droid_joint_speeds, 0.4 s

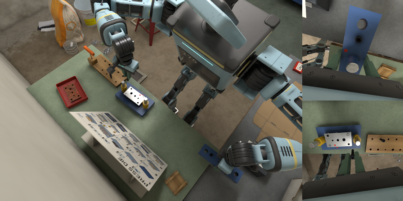R joints 121 52 -88 127 -83 93 -122, 392 -205 174, -1 -1 -100, 30 -96 0, 12. L joints 128 84 -113 129 -95 81 -38, 360 387 85, 1 0 -100, 99 11 1, 56. Torso joints 424. Base. Camera 690 226 938, -34 -29 -89, -72 70 4

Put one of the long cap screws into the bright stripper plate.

[-0.19, -0.10, -0.07, 0.02, -0.22, -0.10, -1.10, 0.92, -0.01, 0.00, -0.01, 0.00, -0.01, -0.01, 0.00, 0.58, 0.002, 0.000, 0.000, 0.000]
